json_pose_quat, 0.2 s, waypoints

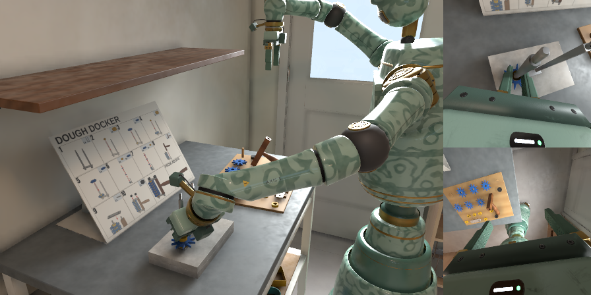R 495 -120 361, 0 0 -100, 0 -100 0, 110. L 521 597 70, 55 -33 -77, -51 -86 0, 19. Base. Camera 179 1216 552, 34 -87 -36, -93 -36 -1
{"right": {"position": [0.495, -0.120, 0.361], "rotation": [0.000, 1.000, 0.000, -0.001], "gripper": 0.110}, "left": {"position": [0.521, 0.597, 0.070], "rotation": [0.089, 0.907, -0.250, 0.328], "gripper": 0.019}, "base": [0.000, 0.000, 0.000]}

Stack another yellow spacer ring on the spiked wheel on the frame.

{"left": {"position": [0.521, 0.597, 0.069], "rotation": [0.087, 0.908, -0.251, 0.325], "gripper": 0.030}}
